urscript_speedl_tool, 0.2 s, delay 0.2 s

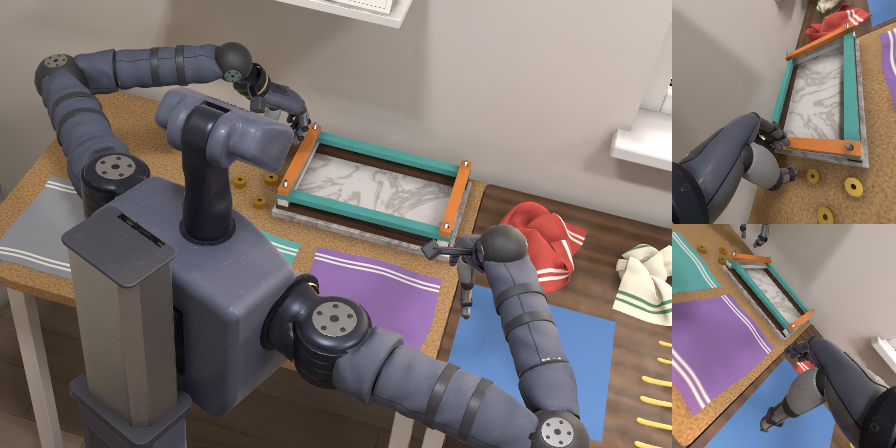R 310 1213 1144, 0 100 0, -4 0 100, 96, tips 15 -12 123, 21 106 124, 4 106 125, -13 107 122, -28 104 102. L -4 1245 1549, 0 100 3, -94 1 -35, 30, tips 15 -24 124, 21 -69 126, 4 -69 125, -12 -70 121, -27 -71 109. Base. Camera 2144, 5 69 72, 100 -8 0

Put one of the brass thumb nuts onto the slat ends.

speedl(in_tool([0.000, 0.000, 0.000, 0.00, 0.00, 0.00]), a=5) # right
rq_move(0) # right
set_thumb([0.000, 0.000, 0.000]) # right
set_index([0.000, 0.000, 0.000]) # right
set_middle([0.000, 0.000, 0.000]) # right
set_ring([0.000, 0.000, 0.000]) # right
set_little([0.000, 0.000, 0.000]) # right
speedl(in_tool([-0.015, 0.020, 0.004, -0.01, 0.02, -0.63]), a=5) # left
rq_move(175) # left
set_thumb([0.000, 0.000, 0.000]) # left
set_index([0.000, 0.000, 0.000]) # left
set_middle([0.000, 0.000, 0.000]) # left
set_ring([0.000, 0.000, 0.000]) # left
set_little([0.000, 0.000, 0.000]) # left
set_base([0.000, 0.000, 0.00])
